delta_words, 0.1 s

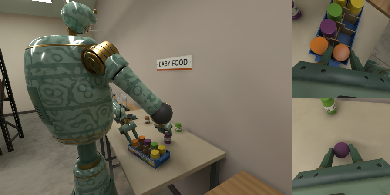R 126 465 899, 36 82 44, 77 1 -64, 46. L -103 465 820, 44 82 -37, -64 0 -77, 50. Base. Camera 1388, -1 21 98, 100 5 0

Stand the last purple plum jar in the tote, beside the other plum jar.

R right 0 close 10 L right 0 tipaway 0 open 11 B500500500
